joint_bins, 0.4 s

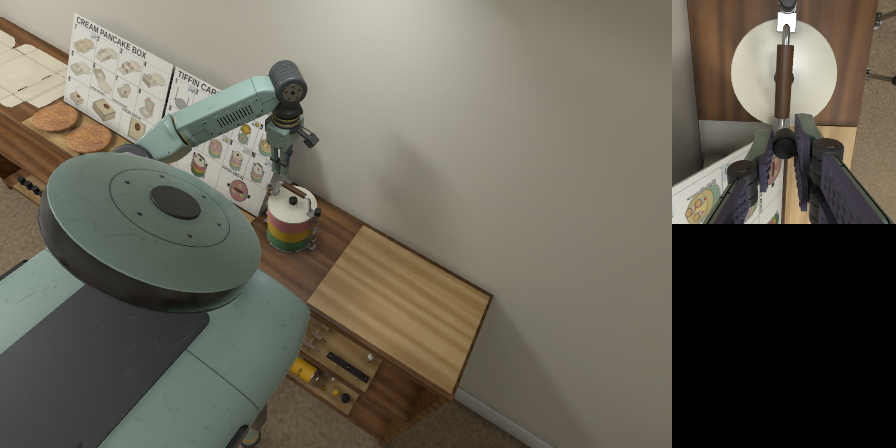R joints -79 112 58 104 58 112 49, 590 138 275, 0 -1 -100, -100 -5 0, 16. Torso joints 552. Base. Camera -34 -275 1037, 57 21 -79, 52 -84 15

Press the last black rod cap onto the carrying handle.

114 120 141 135 139 117 145 18 128 128 128 128
